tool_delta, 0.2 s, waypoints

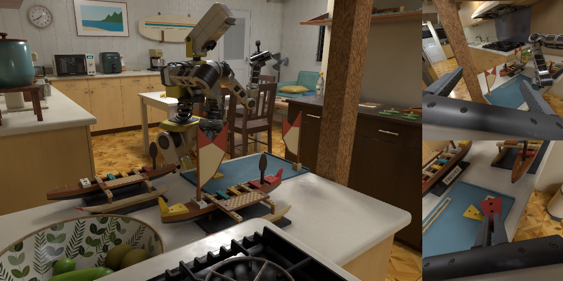R -27 408 1300, -26 61 -75, -95 0 33, 7. L 282 65 1700, 0 7 -100, -92 38 3, 110. Base. Camera 1276, 0 29 96, 100 0 0

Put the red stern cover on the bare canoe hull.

R522521520485500512493 L500500500 B500500500
